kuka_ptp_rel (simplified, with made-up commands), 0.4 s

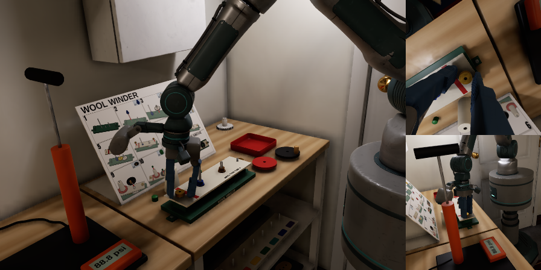R joints -42 40 101 1 32 85, 468 402 65, 8 9 -99, 69 71 13, 34. Torso joints 150. Base. Camera -129 870 517, 66 -65 -37, -71 -70 -6

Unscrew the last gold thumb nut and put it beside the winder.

PTP_REL {A1 -1.11, A2 0.65, A3 -1.32, A4 -8.90, A5 3.73, A6 56.11}
